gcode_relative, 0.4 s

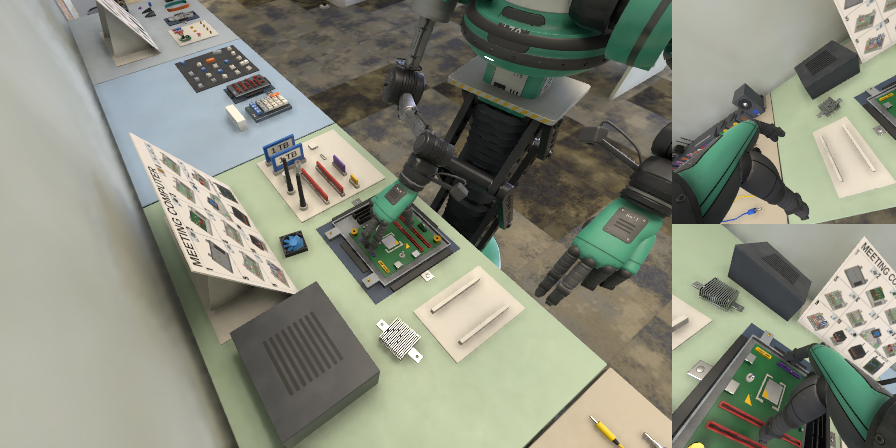R 449 15 42, 0 2 -100, 98 -21 -1, 96, tips 15 -12 123, 24 106 124, 6 106 126, -10 40 66, -22 39 59. L 415 329 214, 0 0 -100, -100 2 0, 96, tips 15 12 123, 24 -104 125, 6 -105 125, -10 -40 66, -21 -39 59. Base. Camera 846 295 703, -39 -47 -79, -72 69 -5

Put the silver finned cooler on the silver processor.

T1 G91 G1 X-2.2 Y-21.1 Z52.2 A0.1 B-0.1 C0.5 S96.0
T2 G91 G1 X43.7 Y-32.2 Z-27.8 A0.0 B0.0 C0.0 S73.2
T2 M100 (thumb) -0.1 -12.9 0.5
T2 M100 (index) -0.1 8.1 -0.4
T2 M100 (middle) -0.1 9.5 -0.2
